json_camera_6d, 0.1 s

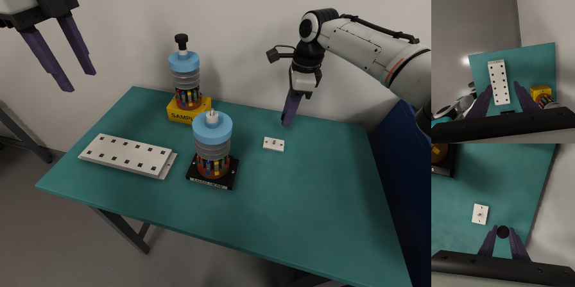R 220 -79 623, 0 66 75, 20 -74 65, 32. L -302 -146 441, 0 66 75, 27 -72 64, 60. Base. Head 5 49. Camera 462, 0 -66 -75
{"right": {"position": [0.220, -0.079, 0.623], "rotation": [-0.980, -0.148, 0.134, 0.199, -0.735, 0.648], "gripper": 0.032}, "left": {"position": [-0.302, -0.146, 0.441], "rotation": [-0.962, -0.205, 0.180, 0.273, -0.722, 0.636], "gripper": 0.060}, "base": [0.000, 0.000, 0.000], "head": [0.081, 0.849]}

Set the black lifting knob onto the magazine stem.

{"right": {"position": [0.220, -0.087, 0.615], "rotation": [-0.980, -0.147, 0.133, 0.198, -0.734, 0.649], "gripper": 0.026}, "left": {"position": [-0.302, -0.146, 0.441], "rotation": [-0.962, -0.206, 0.180, 0.273, -0.721, 0.637], "gripper": 0.060}, "base": [0.000, 0.000, 0.000], "head": [0.081, 0.849]}
